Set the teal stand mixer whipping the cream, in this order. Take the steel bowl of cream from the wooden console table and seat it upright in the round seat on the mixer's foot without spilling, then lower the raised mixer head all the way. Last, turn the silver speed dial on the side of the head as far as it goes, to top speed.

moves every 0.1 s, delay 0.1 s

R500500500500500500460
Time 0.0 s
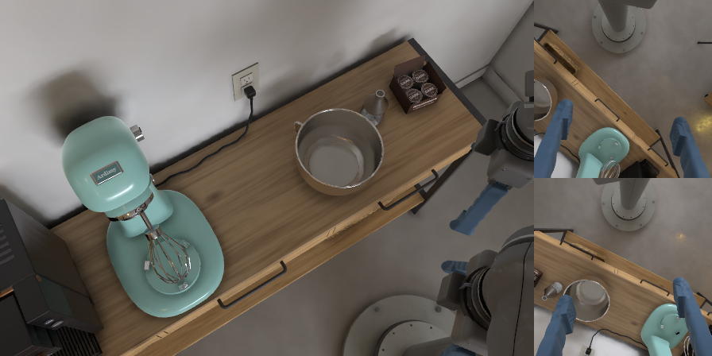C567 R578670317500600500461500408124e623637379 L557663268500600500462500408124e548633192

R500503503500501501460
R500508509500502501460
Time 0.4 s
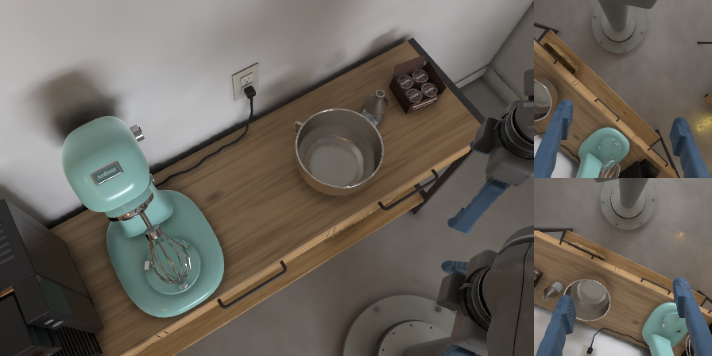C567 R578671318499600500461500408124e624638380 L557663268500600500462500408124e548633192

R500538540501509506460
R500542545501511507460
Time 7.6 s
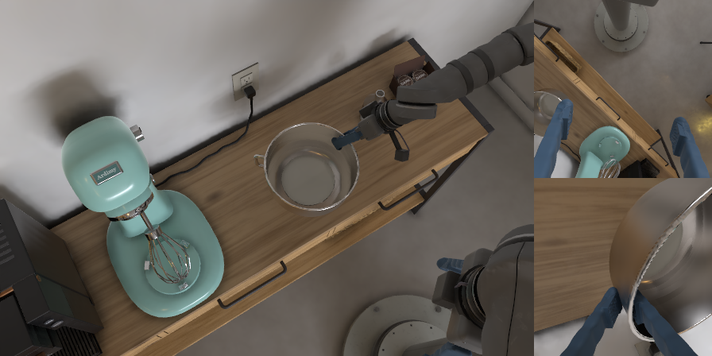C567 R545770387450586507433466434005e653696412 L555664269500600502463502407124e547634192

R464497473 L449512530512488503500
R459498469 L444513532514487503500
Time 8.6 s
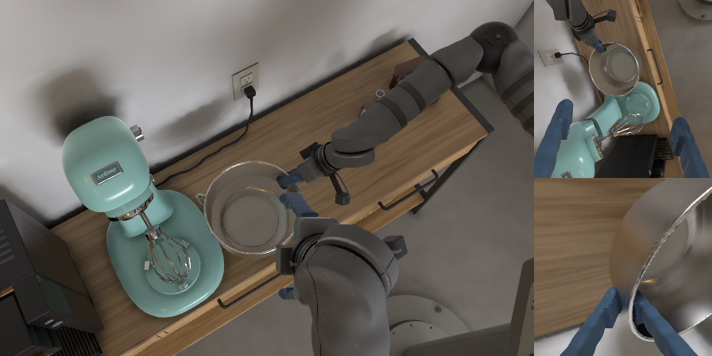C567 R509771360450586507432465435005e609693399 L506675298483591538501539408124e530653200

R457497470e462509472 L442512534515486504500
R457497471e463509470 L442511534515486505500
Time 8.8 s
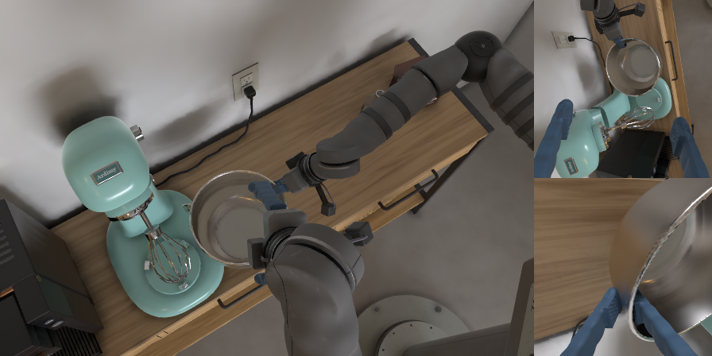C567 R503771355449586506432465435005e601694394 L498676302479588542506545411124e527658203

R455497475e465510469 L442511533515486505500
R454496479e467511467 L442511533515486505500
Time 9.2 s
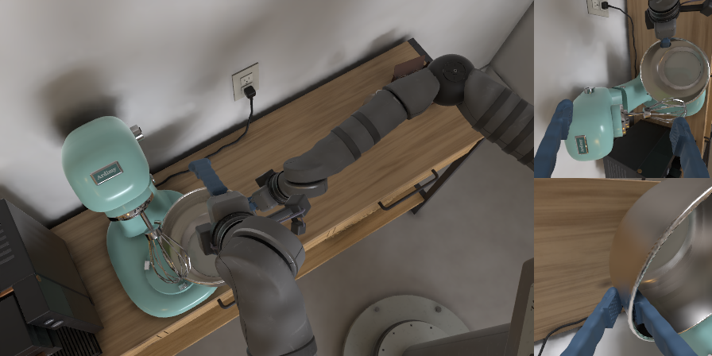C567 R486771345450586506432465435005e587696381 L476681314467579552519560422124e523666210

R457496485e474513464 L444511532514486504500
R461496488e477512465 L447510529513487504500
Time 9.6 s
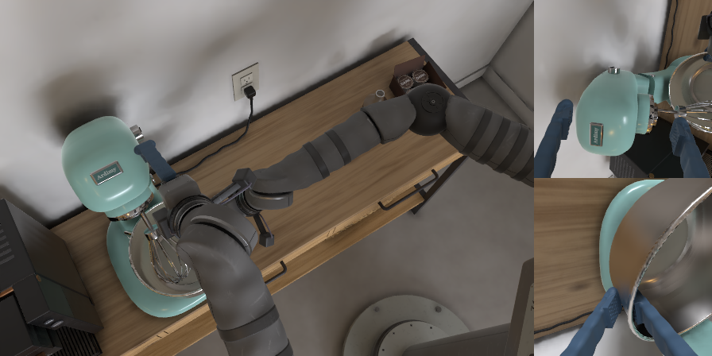C567 R468771338450586506432465435005e576699367 L453686327454567558530574440124e522674222

R481497495e490509480 L485501509505496503500
R487499497e494509486
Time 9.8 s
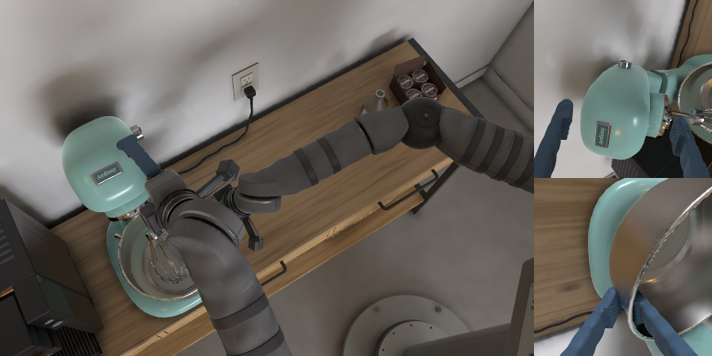C567 R463771336450586506432465435005e573700361 L447687330450563559532577445124e522677226

R493502499
R496504500 L501500500
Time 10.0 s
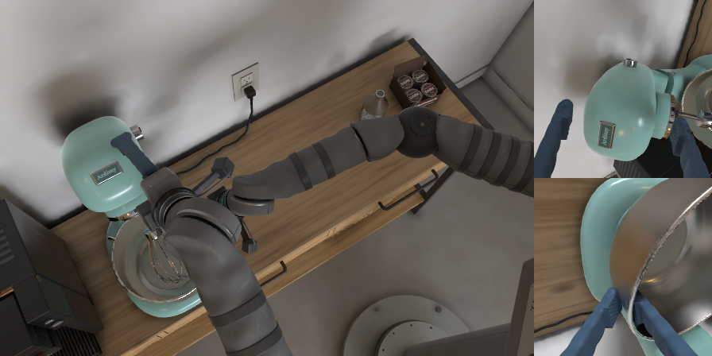C567 R461771335449586506432465435005e571702357 L445687331448561560532579447124e522677227

R499505500
R499506500498500502500
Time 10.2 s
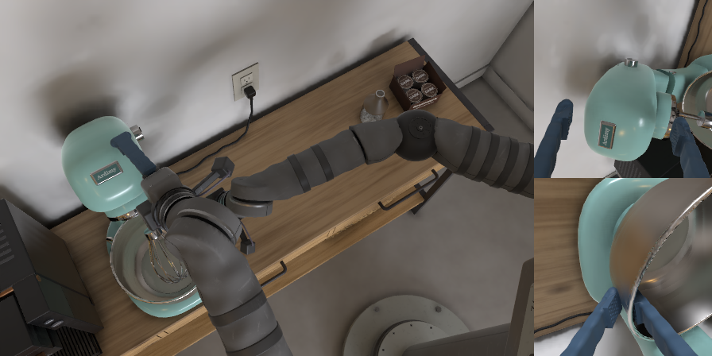C567 R459772335449586506433464435005e571703357 L445687332448561560532579447124e522678227

R500505500498500501500
R500503500499500501500
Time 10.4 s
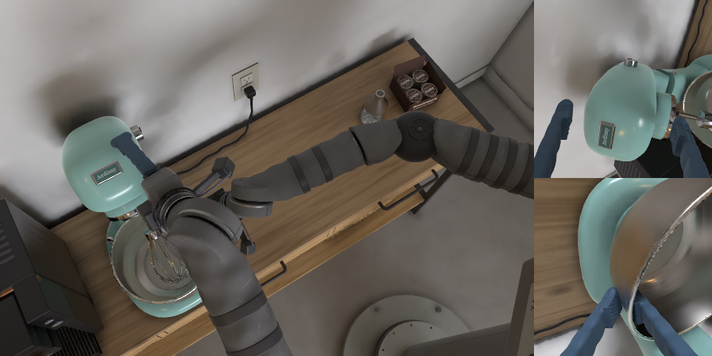C567 R459774335448586506433464435005e571704357 L445687331448561560532579447124e522678227

R500501500499500501500
hold
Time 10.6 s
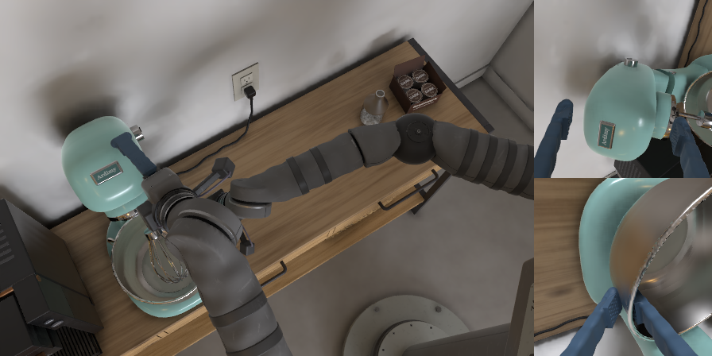C567 R459775335449586506433465435005e571704356 L445687331448561560532579447124e522678227

hold
hold
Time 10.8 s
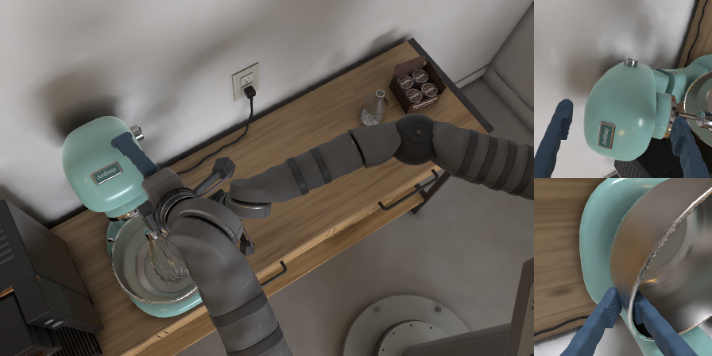C567 R459775335449586506433465435005e571704356 L446687331448561560532579447124e522678227

R501497500498500503500
hold
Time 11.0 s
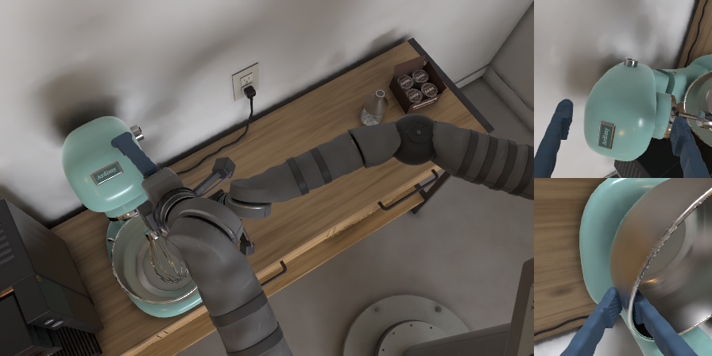C567 R459775335450586506433465435005e571704356 L446687331448561560532579447124e522678227

R500497500
hold
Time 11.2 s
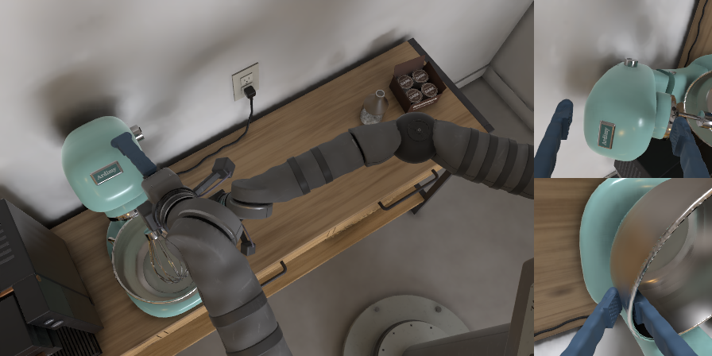C567 R460775335449586506433464435005e571704357 L445687331448561560532579447124e522678227

R501497500
hold
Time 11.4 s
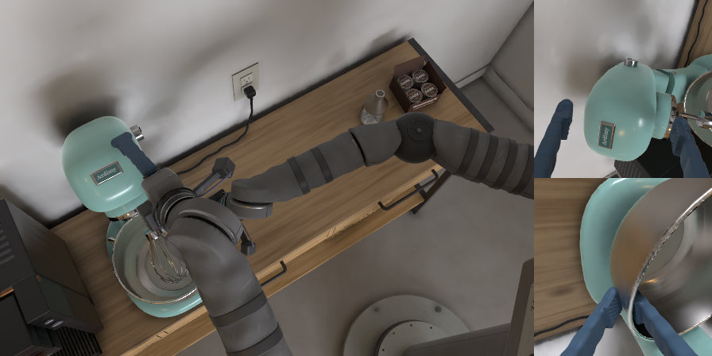C567 R460775335449586506433465435005e571704356 L445687331448561560532579447124e522678227

hold
hold
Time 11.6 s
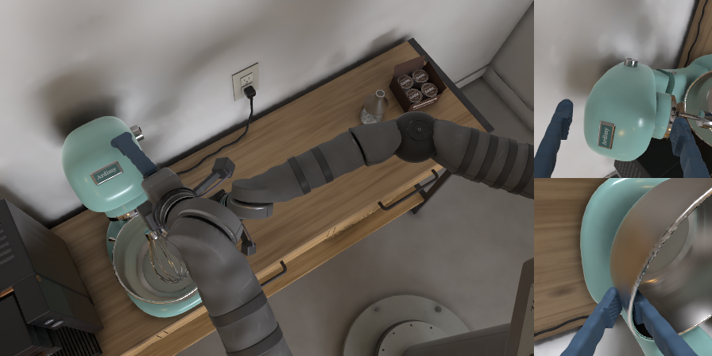C567 R460775335449586506433465435005e571704357 L445687331448561560532579447124e522678227

hold
R499500500500500500540
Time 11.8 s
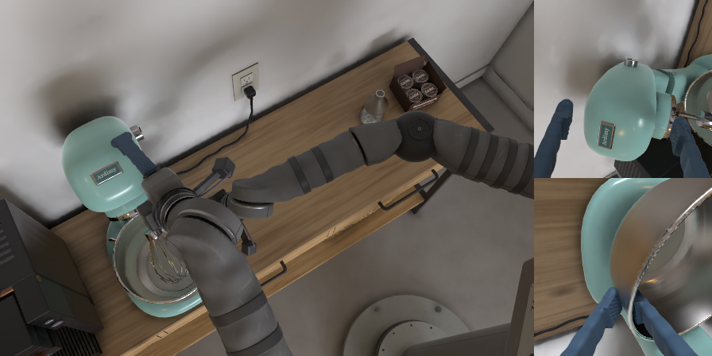C567 R460775335449586506433465435005e571704357 L445687331448561560532579447124e522678227

R499500500500500500540
R499500500499500501540
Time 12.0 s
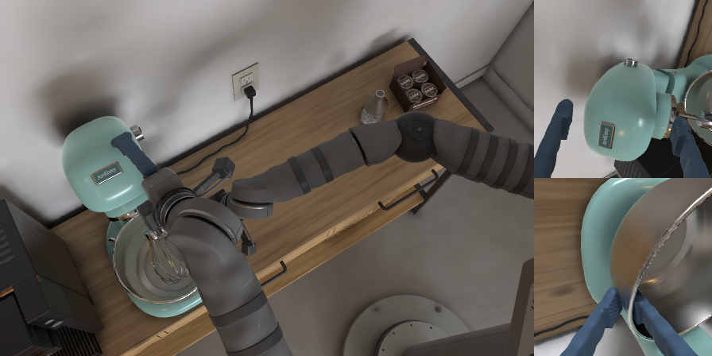C567 R460775335450586506433465435005e571704356 L446687332448561560532579447124e522678227

R499500500499500502540
R500500500499500502540
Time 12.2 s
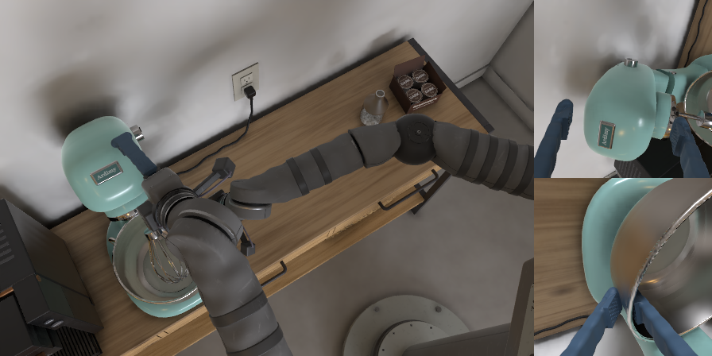C567 R460775335450586507432466434005e571704356 L446687331448561560532579447124e522678227

R501502499499500501524
hold
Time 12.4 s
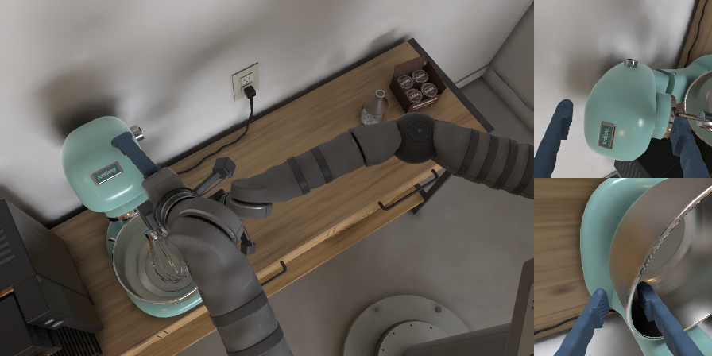C567 R460775335449586506433465435046e571704356 L446687331448561560531579447124e522678227

R500501500
hold
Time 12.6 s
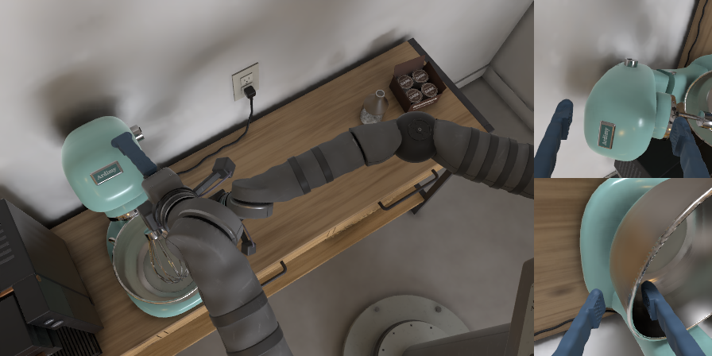C567 R460775335449586506433465435048e571704357 L446687331448561560532579447124e522678227

R500501500501500498500e497494494
Re496488492
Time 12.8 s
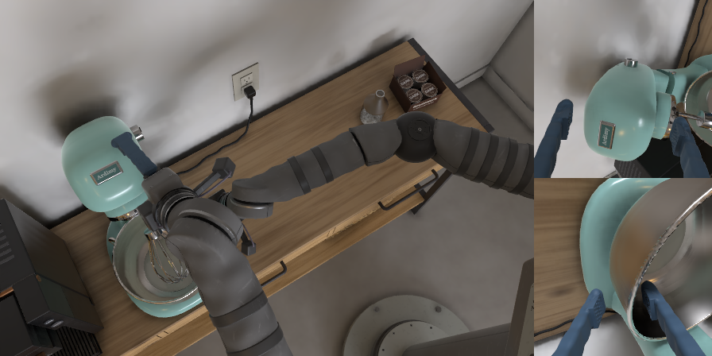C567 R460775335449586506433464435048e571704357 L446687331448561560532579447124e522678227

Re496485492
Re497484494
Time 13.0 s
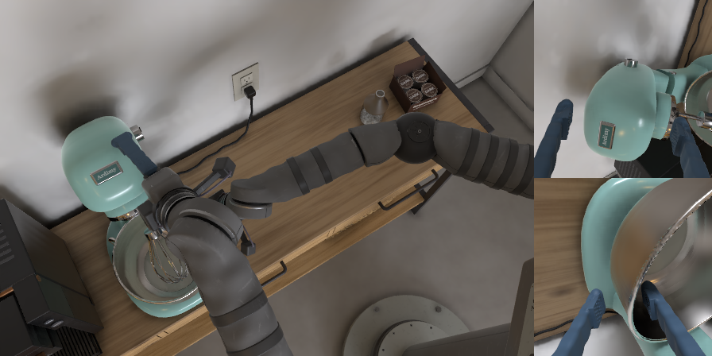C567 R460775335450586506433466435048e571702355 L446687331448561560532579447124e522678227

R500498501 L498502502
R499493501499500501500 L494506506
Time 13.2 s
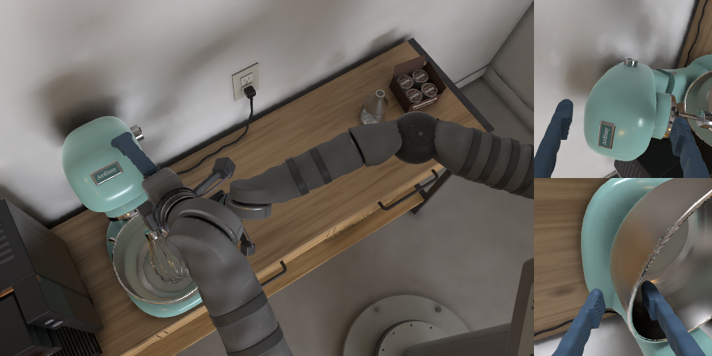C567 R460775335450586506432466435048e570699354 L446687331448561560532579447124e522678227

R500485502499500502500e503487507 L490512511
R502472505498500504500e507479515 L487516516
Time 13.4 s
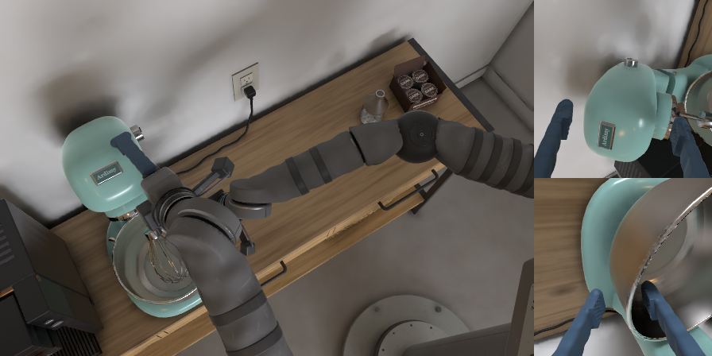C567 R460775335450586506433466435048e570698354 L445688332448561560531579447124e522678228

R503463506498500505500 L486516516
R502462509498500506500 L488514515
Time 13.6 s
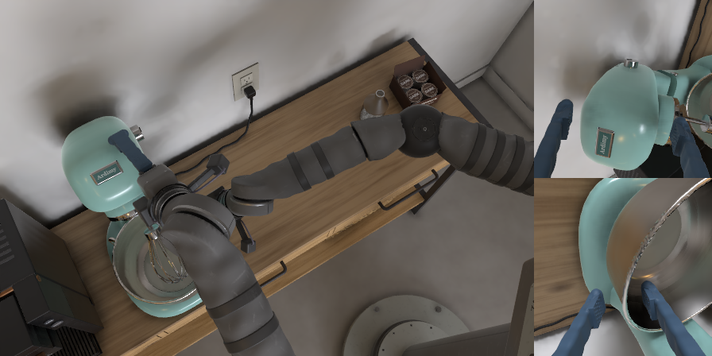C567 R460770336448585506433464435048e571694356 L442691335448561560532579447124e523679232

R498467512498499507500 L491511511
R492475516499498509500 L494507507
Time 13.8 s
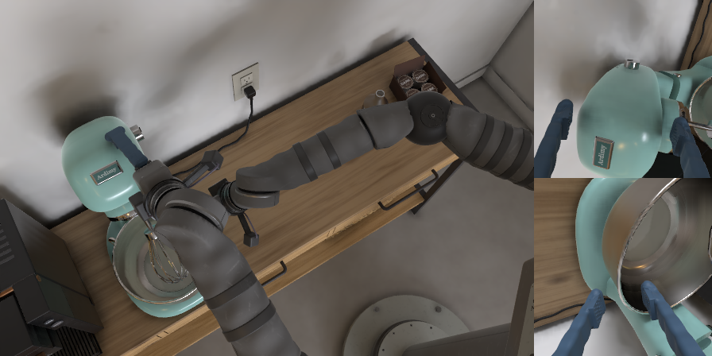C567 R460763338445583505435460436048e573690360 L440693338448561560532579447124e524680237

R488481521501497510500 L497504502
R485486523502497511500 L500504499
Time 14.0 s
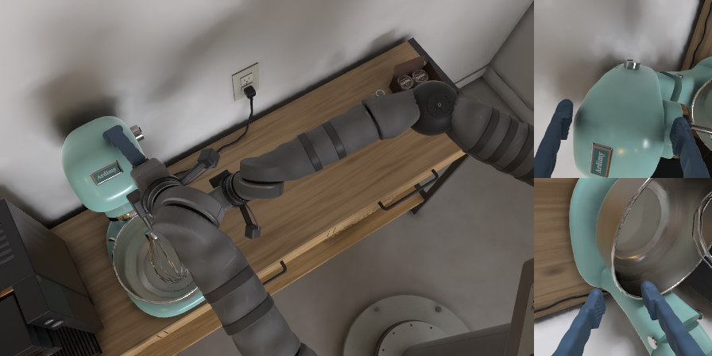C567 R459758340440580503438456435048e576688364 L439695339448561560532579447124e525681240

R484487523503497511500 L502504494502500501500
R484488522503497511500 L504505491504501501500
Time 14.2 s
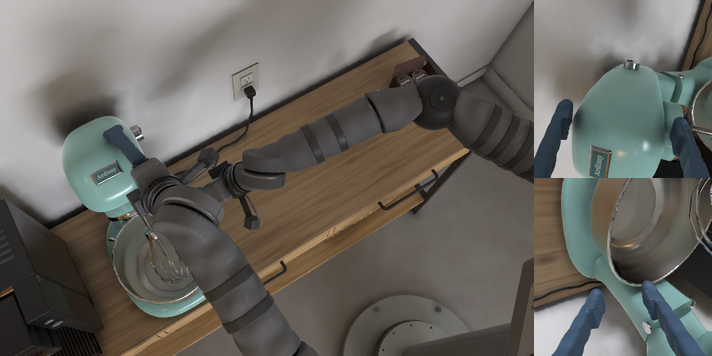C567 R457755344435576503442453433048e577688366 L439696339448561560532579447124e524681239

R486487521503496511500 L507506488507502502500
R487486520503495511500 L510509483510503503500
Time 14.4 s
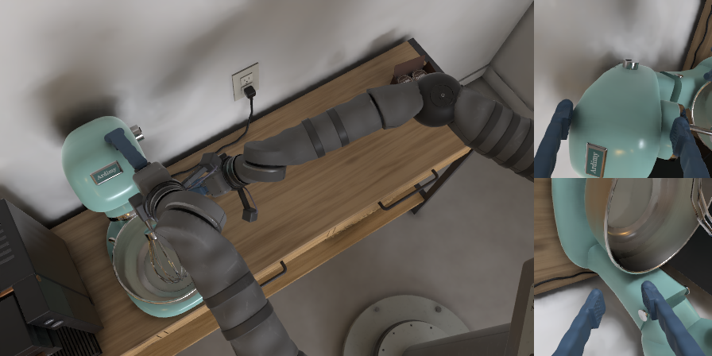C567 R454753349430571503446451431048e578689368 L439696338447559561531580449124e523683235

R489485518503495511500 L514513478513504505500
R490485517503495511500 L517518473516505506500
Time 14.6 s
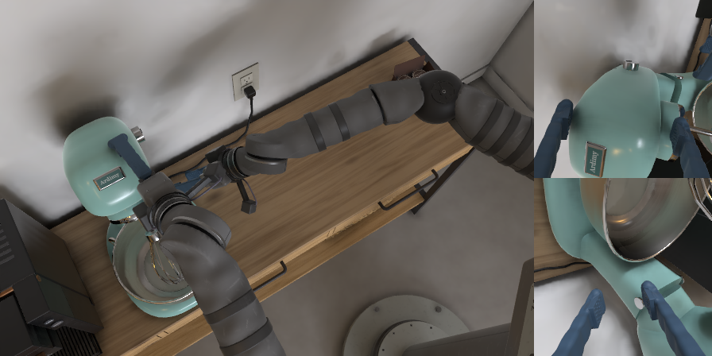C567 R452751351426568503450449430048e579690371 L440697336447556564529583452124e520687227

R491485514502495511500 L519522470518506506500
R492485513501494512500 L519525470519507506500
